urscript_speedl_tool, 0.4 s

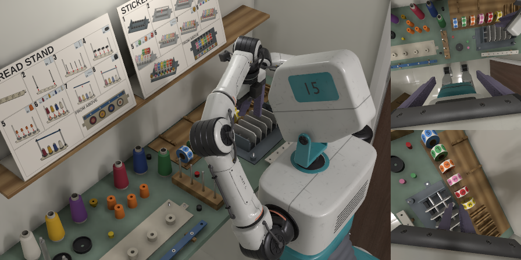R 142 1269 1559, -21 96 16, -17 -20 97, 20. L 119 1036 1207, 0 100 0, 64 0 77, 128. Base. Camera 1382, -1 66 75, 100 2 0

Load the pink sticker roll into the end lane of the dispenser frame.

speedl(in_tool([0.097, -0.006, 0.012, 0.15, -0.07, -0.71]), a=5) # right
rq_move(216) # right
speedl(in_tool([0.000, 0.000, 0.000, 0.00, 0.00, 0.00]), a=5) # left
rq_move(0) # left
set_base([0.000, 0.000, 0.000])
